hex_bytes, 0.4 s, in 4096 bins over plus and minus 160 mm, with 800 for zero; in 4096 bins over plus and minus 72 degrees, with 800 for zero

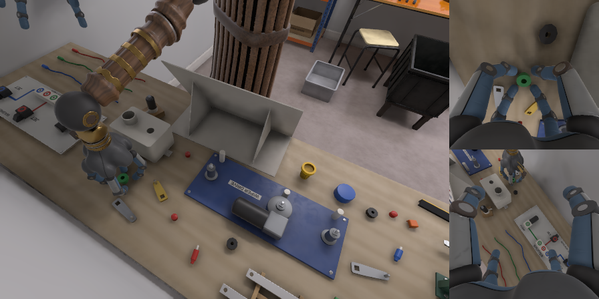R -491 307 689, 18 74 -64, -91 37 17, 195, tips 0 -110 179, 109 0 179, 0 109 179, -109 0 179. L -287 622 336, 0 100 0, -26 0 96, 48, tips 0 34 179, 34 0 179, 0 -33 179, -33 0 179. Base. Camera 644, 3 81 59, 100 -4 0

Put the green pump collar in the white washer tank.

80080080080080080000080080080080080080080080080080080080080F8117E5800800800D7C8007A88017AF800801800851801851800801800800800
